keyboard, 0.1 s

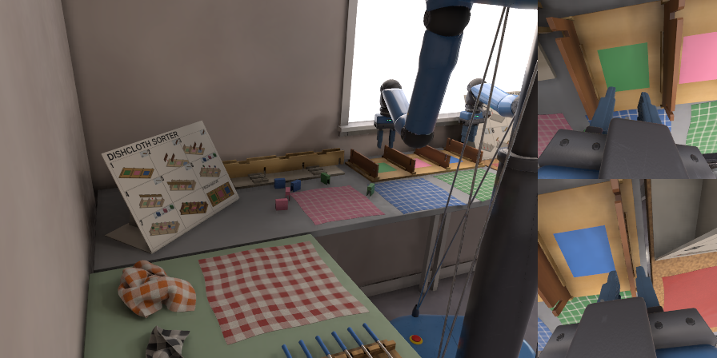R 867 528 1750, 0 100 0, 94 0 35, 27. L 472 513 1622, 1 100 0, 100 -1 0, 36. Base. Camera 629, 0 38 93, 100 0 0

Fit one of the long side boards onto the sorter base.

R> a2 r2 s2 q1 z10 L> a20 f1 s6 e2
